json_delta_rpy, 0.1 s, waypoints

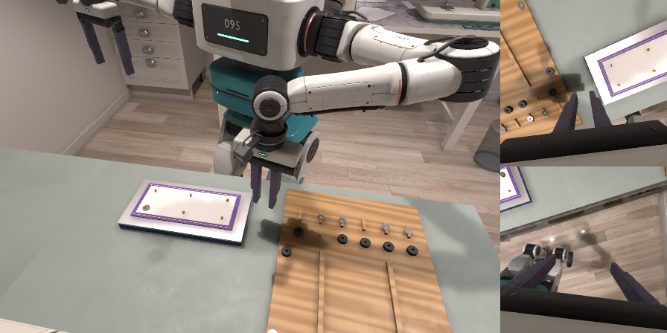R 299 -329 230, 0 0 -100, 0 -100 0, 128. L 378 251 79, 1 -1 -100, 16 -99 1, 28. Base. Camera 766 479 587, -61 -42 -67, -57 82 0

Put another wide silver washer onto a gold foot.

{"right": {"position": {"x": -0.4, "y": 0.5, "z": -0.5}, "rotation": {"roll": -0.1, "pitch": 0.0, "yaw": 0.0}}, "left": {"position": {"x": -27.3, "y": 42.5, "z": 0.0}, "rotation": {"roll": 0.3, "pitch": 0.5, "yaw": -0.4}}, "base": {"forward": -0.2, "left": 0.0, "turn_left": 0.0}}
